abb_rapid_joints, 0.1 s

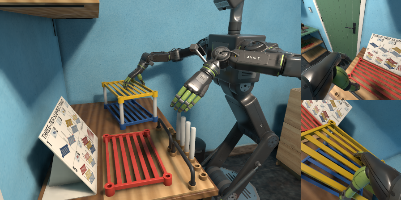R joints 45 65 -47 102 63 -57 20, 520 -323 187, 1 5 -100, 97 23 3, 96, tips 15 -21 118, 21 116 118, 4 113 122, -12 115 117, -27 99 105. L joints 65 87 -61 130 49 -68 112, 465 351 320, 43 -36 -82, -64 -77 0, 76, tips 15 -1 125, 21 -92 125, 4 -92 126, -13 -92 122, -27 -94 107. Torso joints 460. Base. Camera 739 1049 591, -22 -92 -34, -97 24 -2
T_ROB_R: MoveAbsJ [44.7,64.9,-46.8,102.1,63.4,-56.7,19.9], vmax, fine, tool0;
T_ROB_R: g_MoveTo 96.0;
T_ROB_R: Set_thumb [15.4,-20.6,118.4];
T_ROB_R: Set_index [21.4,115.8,118.3];
T_ROB_R: Set_middle [3.8,113.1,121.8];
T_ROB_R: Set_ring [-12.1,114.7,117.1];
T_ROB_R: Set_little [-27.0,99.5,104.8];
T_ROB_L: MoveAbsJ [65.5,86.8,-61.4,130.3,49.2,-68.3,112.2], vmax, fine, tool0;
T_ROB_L: g_MoveTo 76.1;
T_ROB_L: Set_thumb [14.7,-1.0,124.6];
T_ROB_L: Set_index [21.0,-92.2,125.3];
T_ROB_L: Set_middle [3.7,-91.9,125.6];
T_ROB_L: Set_ring [-12.9,-92.3,121.8];
T_ROB_L: Set_little [-27.4,-94.1,107.3];
Set_torso [460.1];
Set_base [0.0,0.0,0.0];

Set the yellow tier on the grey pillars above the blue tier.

T_ROB_R: MoveAbsJ [44.9,64.7,-47.0,101.8,63.8,-57.1,19.7], vmax, fine, tool0;
T_ROB_R: Set_thumb [15.4,-19.6,118.4];
T_ROB_R: Set_index [21.4,115.8,119.3];
T_ROB_R: Set_middle [3.8,113.1,122.8];
T_ROB_R: Set_ring [-12.1,114.7,118.1];
T_ROB_R: Set_little [-27.0,100.5,104.8];
T_ROB_L: g_MoveTo 76.0;
T_ROB_L: Set_thumb [15.4,-1.6,124.4];
T_ROB_L: Set_index [20.9,-92.4,125.3];
T_ROB_L: Set_middle [3.7,-92.1,125.6];
T_ROB_L: Set_ring [-12.8,-92.4,121.8];
T_ROB_L: Set_little [-27.2,-94.3,107.8];
Set_base [-0.1,-0.1,0.0];
